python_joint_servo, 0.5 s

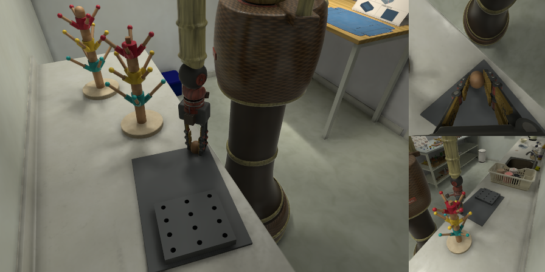R joints -44 34 66 78 15 1 -30, 312 276 29, 0 0 -100, -86 51 1, 34. Torso joints 535. Base. Camera 385 1003 697, -11 -75 -65, -99 15 -1
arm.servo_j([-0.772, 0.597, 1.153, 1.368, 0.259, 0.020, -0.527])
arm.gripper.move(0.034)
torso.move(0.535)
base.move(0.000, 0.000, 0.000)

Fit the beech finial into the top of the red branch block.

arm.servo_j([-0.770, 0.550, 1.095, 1.469, 0.239, 0.026, -0.509])
arm.gripper.move(0.000)
